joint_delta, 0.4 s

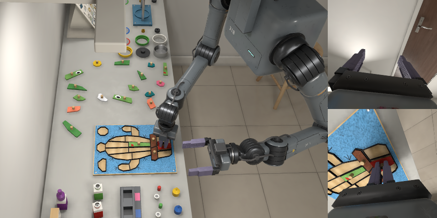R joints 0 0 -36 88 -8 -87 -7, 348 -11 39, 0 0 -100, -77 63 0, 11. L joints -36 14 22 137 -25 -7 29, 428 296 399, 97 -26 -3, 26 97 0, 94. Torso joints 573. Base. Camera 875 893 1470, -32 -57 -75, -91 40 8

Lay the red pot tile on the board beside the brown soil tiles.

R502501499484501515500489
